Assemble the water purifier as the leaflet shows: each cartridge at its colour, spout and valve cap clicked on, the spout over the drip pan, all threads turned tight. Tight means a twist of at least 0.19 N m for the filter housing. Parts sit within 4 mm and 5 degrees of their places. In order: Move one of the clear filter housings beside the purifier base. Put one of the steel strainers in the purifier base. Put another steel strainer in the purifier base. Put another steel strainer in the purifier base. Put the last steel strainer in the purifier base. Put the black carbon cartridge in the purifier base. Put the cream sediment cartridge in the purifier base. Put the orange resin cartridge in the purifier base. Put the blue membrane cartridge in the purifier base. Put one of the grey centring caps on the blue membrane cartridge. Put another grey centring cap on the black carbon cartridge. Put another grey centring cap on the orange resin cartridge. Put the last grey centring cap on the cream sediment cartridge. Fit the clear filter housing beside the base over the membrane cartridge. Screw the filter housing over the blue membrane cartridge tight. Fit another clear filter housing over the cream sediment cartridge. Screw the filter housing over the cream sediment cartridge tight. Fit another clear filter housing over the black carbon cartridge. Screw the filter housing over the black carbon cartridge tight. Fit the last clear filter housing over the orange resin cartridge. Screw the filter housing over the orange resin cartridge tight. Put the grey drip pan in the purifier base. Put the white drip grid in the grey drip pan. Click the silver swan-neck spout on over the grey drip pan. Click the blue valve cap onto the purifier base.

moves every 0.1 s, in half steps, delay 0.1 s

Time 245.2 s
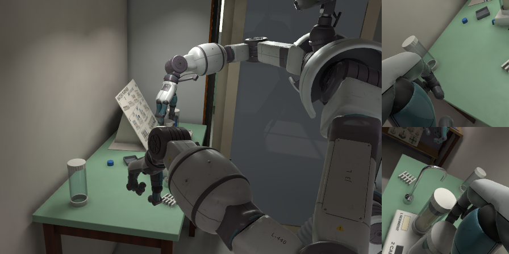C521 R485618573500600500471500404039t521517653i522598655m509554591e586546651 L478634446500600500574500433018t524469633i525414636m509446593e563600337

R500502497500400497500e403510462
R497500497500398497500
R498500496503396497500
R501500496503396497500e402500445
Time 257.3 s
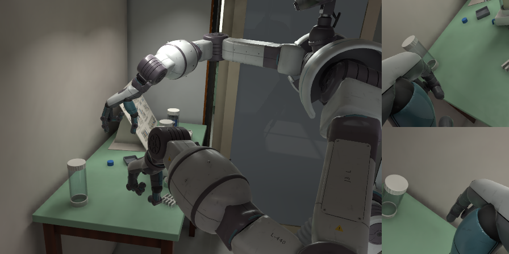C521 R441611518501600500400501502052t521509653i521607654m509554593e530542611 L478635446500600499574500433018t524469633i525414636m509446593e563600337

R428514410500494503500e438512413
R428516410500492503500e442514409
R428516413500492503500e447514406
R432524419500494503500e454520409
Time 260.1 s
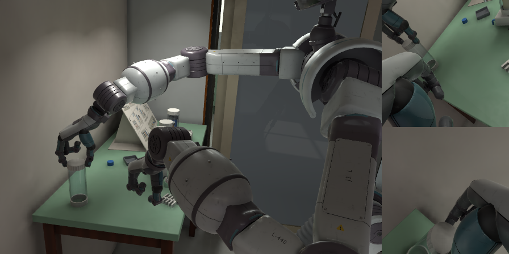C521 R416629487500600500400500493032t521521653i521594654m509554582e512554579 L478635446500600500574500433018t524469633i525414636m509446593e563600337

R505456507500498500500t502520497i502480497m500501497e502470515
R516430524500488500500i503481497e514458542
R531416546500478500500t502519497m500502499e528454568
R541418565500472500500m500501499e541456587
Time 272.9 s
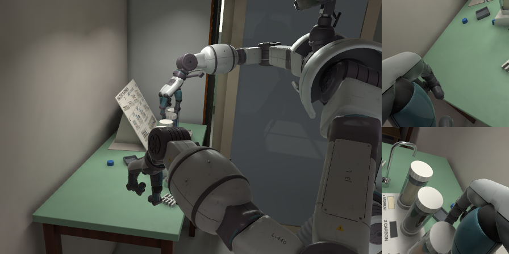C521 R488617595502600499420501440032t521522653i523594655m509554581e611550656 L478635446500600500574500433018t524469633i525414636m509446593e563601337

R503500500500568503500
R503500497500568500500t505529493i503469492m500501499
R503500497500570500500
R501500498502574501500
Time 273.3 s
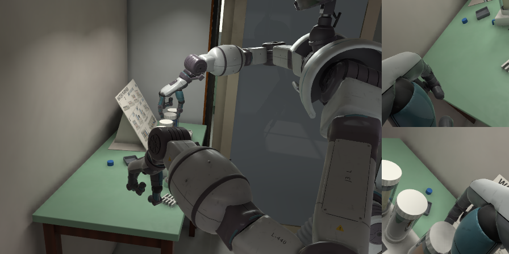C521 R488617595501600498401501485032t521522653i522594655m509555579e613550656 L478635446500600500574500433018t524469633i525414636m509446593e563601337

R501500498502578501500
R501500496503586500500e443510492
R501500496503592500500
R500500497503602500500
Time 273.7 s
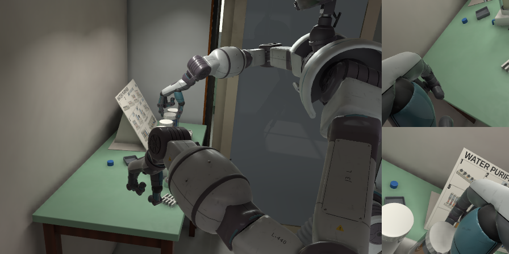C521 R488617595499600498409500542032t523522653i521594655m509556579e604552655 L478634446500600500574500433018t524469633i525414636m509446593e563600337

R500500497501608498500e383528469
R498500496503612497500
R498500496504606495500e377528456
R498498496505572497500
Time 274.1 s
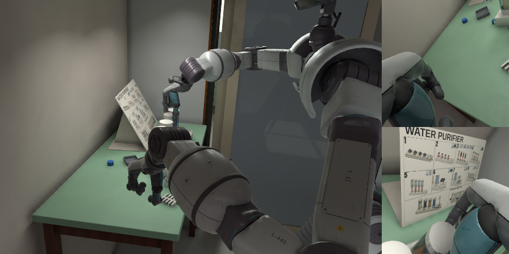C521 R489618595498600498463501593033t522521653i521593654m509556579e582558648 L478635446500600499574500433018t524469633i525414636m509446593e563601337

hold
R498498499501506498500
hold
Rt502525495i503476495
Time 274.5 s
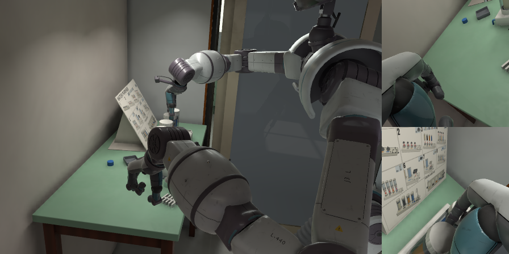C521 R489618595498600500484500599033t522521653i522593654m509556579e577559646 L478634446500600500574500433018t524469633i525414636m509446593e563601337

R497498497501504498500t500509499i501491499e491490498
Rt499500500i500501500e491488498
Rt500499500e494482500
R500500500500492500500t501499500
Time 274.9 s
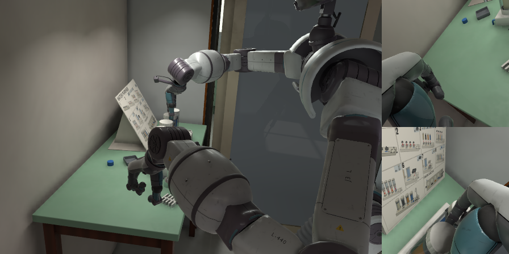C521 R488617595499600500486500599035t521520653i521595655m509556579e576557646 L478635445500600500574500433018t524469633i525414636m509446593e563600337

R500500500500454500500t501499500i500499500e541478520
R500500500500414500500t501497500i500501500
R503498503499390502500t500496500i500503500
R503498503499386502500
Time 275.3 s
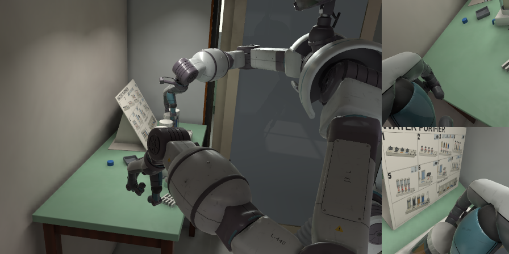C521 R488618595500600500449500586038t522518653i521597655m509556579e589553651 L478635445500600500574500433018t524469633i525414636m509446593e563601336

R503498503497390503500
R500500500497398503500t500501500i501500500m500499506
R499500502497408503500i500499500m500498509
R499500502496418502500m500498509
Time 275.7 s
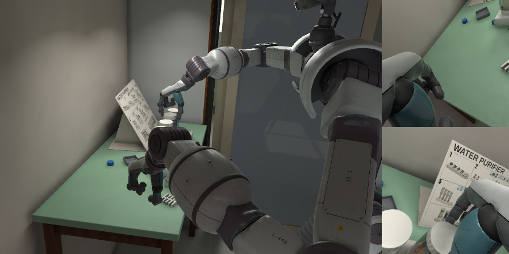C521 R488618595501600501404500527040t522516653i522599655m509555582e608550656 L478634446500600500574500433018t524469633i525414636m509446593e563601336

R500498503496424502500m500500507
R500498503496428502500m500501505e520488502
R499500502497430500500
R499500502497432500500
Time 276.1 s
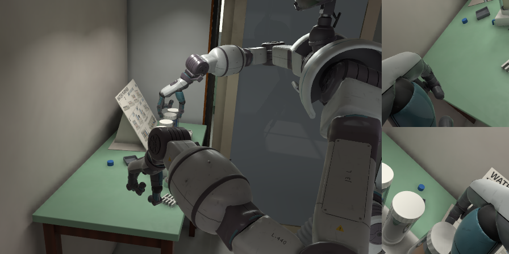C521 R488617595501600500403501474039t522517653i521598655m509554591e613548656 L478634446500600500574500433018t524469633i525414636m509446593e563600337

R499502502497432500500m500500501
R497500500497432500500
R498498499497430500500
R498500499497428497500e450498493
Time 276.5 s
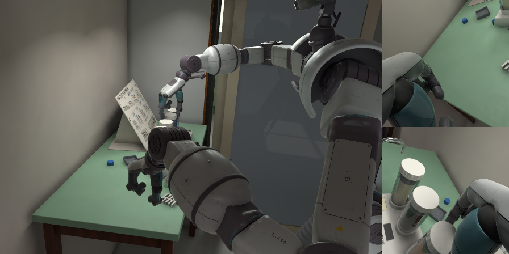C521 R488617595500600500427500432039t521517653i521598655m509554593e608550656 L478635446500600500574500433018t524469633i525414636m509446593e563601337

R500500500500420497500
R498500499500410497500
R500502497500398497500
R497502497500390497500e390514467
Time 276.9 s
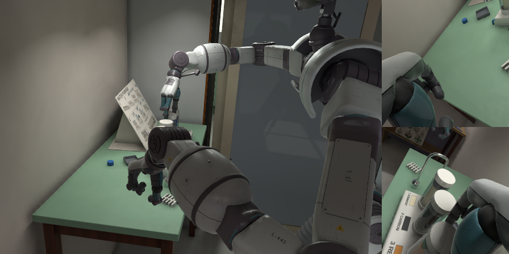C521 R488617595500600500477500403039t521517653i521598655m509554593e593552652 L478635445500600500574500433018t524469633i525414636m509446593e563601337

R497500497500386497500
R500498497503384497500e385504455
R501500496504384495500
R500498497504384495500e405496454
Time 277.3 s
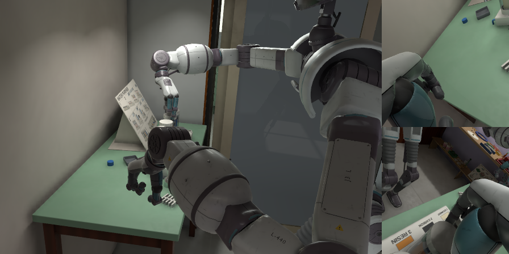C521 R488618595499600500554500416039t521517653i521598655m509554593e572553644 L478635446500600499574500433018t524469633i525414636m509446593e563600337

R501500498504406495500
R501498498503448497500
hold
R502500501
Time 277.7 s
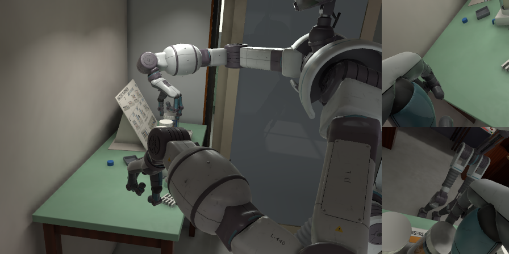C521 R488617594500600500590500455039t521517653i521598655m509554593e563553640 L478635445500600500574500433018t524469633i525414636m509446593e563601337

hold
hold
R498500499501502498500t500501500i500498500
R500500500501506498500t500505500i501495500
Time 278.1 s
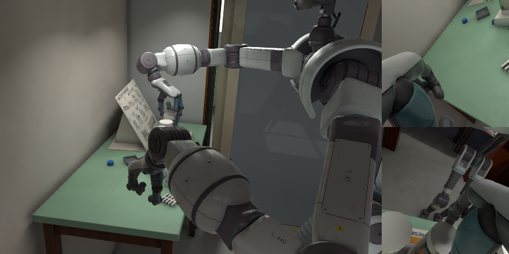C521 R488617594501600501590500455039t521517653i521598655m509554593e563553640 L478635446500600500574500433018t524469633i525414636m509446593e563601337

R500500500501514498500t500508500
R500500500500526500500t500505500i500499500
R499500502499558502500i500495500e538498520
R500500503499592502500t501514498i501484498m500500497
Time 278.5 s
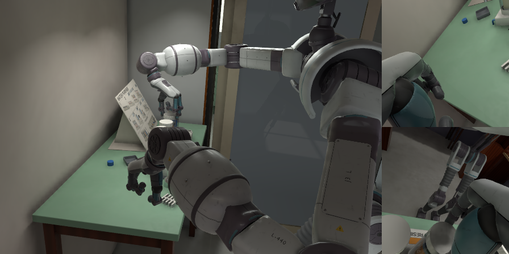C521 R488617594502600502582500443035t521520653i522596655m509554593e566553641 L478635445500600500574500433018t524469633i525414636m509446593e563601337

R500500503499608502500t502525495i503473494m500499496e588496543
R502502504499612502500t502528494i504470493
R500500503499612502500t503530494i505469493m500500496
R500500503497612503500m500500496e614488539
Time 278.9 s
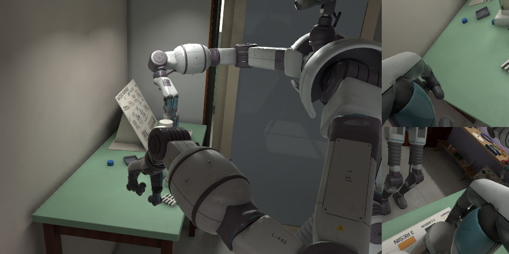C521 R488618595503600502520501402032t521522653i521594655m509554589e584553650 L478635445500600500574500433018t524469633i525414636m509446593e563600337

R503500503497606503500m500500496
R503500503497600503500m500500496
R502500501497590503500
R503500500499580504500t504530493m500500496
